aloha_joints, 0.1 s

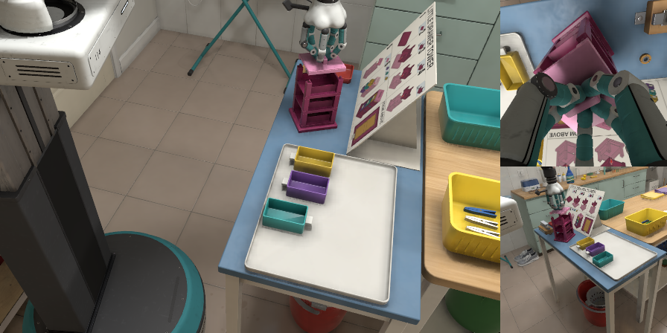R joints -30 53 83 -4 44 17, 603 305 209, 4 -4 -100, 96 28 2, 12, tips 0 -9 141, 13 -8 143, 7 15 144, -9 14 144, -12 -8 143. Torso joints 894. Base. Camera 464 -726 830, -2 70 -71, 100 6 3
[-0.529, 0.923, 1.442, -0.073, 0.764, 0.300, 0.08, 0.000, -0.009, 0.141, 0.013, -0.008, 0.143, 0.007, 0.015, 0.144, -0.009, 0.014, 0.144, -0.012, -0.008, 0.143, 0.894, 0.000, 0.000, 0.000]

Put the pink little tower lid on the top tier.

[-0.528, 0.925, 1.443, -0.067, 0.757, 0.293, 0.00, 0.000, -0.006, 0.139, 0.005, 0.003, 0.137, 0.000, 0.001, 0.135, -0.002, -0.002, 0.134, -0.002, 0.006, 0.134, 0.894, 0.000, 0.000, 0.000]
